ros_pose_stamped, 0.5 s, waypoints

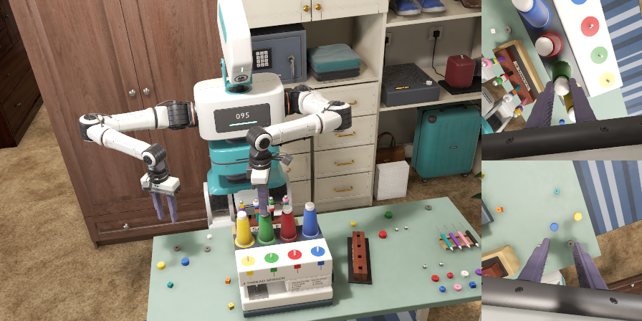R 336 -312 232, 0 0 -100, -50 -86 0, 44. L 471 19 321, 0 0 -100, 96 -26 0, 28. Base. Camera 1663 -105 1270, -84 5 -54, 11 99 -9
right_pose: {position: {x: 0.3356, y: -0.3125, z: 0.2320}, orientation: {x: 0.965, y: -0.261, z: 0.001, w: 0.000}}
right_gripper: {position: 0.0441}
left_pose: {position: {x: 0.4708, y: 0.0192, z: 0.3208}, orientation: {x: 0.795, y: 0.607, z: -0.001, w: 0.000}}
left_gripper: {position: 0.0282}
base: {forward: 0.0000, left: 0.0000, turn_left: 0.000}

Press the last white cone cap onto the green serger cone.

right_pose: {position: {x: 0.3356, y: -0.3125, z: 0.2318}, orientation: {x: 0.965, y: -0.261, z: 0.001, w: 0.000}}
left_pose: {position: {x: 0.4705, y: 0.0190, z: 0.3062}, orientation: {x: 0.795, y: 0.607, z: -0.001, w: 0.000}}
left_gripper: {position: 0.0200}
